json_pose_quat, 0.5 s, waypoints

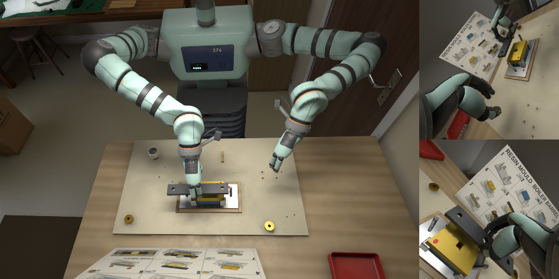R 587 -24 1005, 1 0 -100, 100 -1 1, 25, tips 13 22 104, 21 60 105, 6 60 105. L 520 212 1031, 0 0 -100, -86 50 0, 26, tips 12 -20 104, 20 -58 105, 6 -58 106. Base. Camera 907 63 1683, -59 -7 -81, -2 100 -7
{"right": {"position": [0.587, -0.024, 1.005], "rotation": [0.004, 0.709, 0.705, 0.003], "gripper": 0.025, "thumb": [0.013, 0.022, 0.104], "index": [0.021, 0.060, 0.105], "middle": [0.006, 0.060, 0.105]}, "left": {"position": [0.520, 0.212, 1.031], "rotation": [0.003, 0.499, -0.867, 0.001], "gripper": 0.026, "thumb": [0.012, -0.020, 0.104], "index": [0.020, -0.058, 0.105], "middle": [0.006, -0.058, 0.106]}, "base": [0.000, 0.000, 0.000]}

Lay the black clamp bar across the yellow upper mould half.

{"right": {"position": [0.569, 0.002, 0.991], "rotation": [0.003, 0.710, 0.705, 0.002], "gripper": 0.011, "thumb": [0.019, 0.058, 0.086], "index": [0.018, 0.039, 0.099], "middle": [0.005, 0.041, 0.097]}}
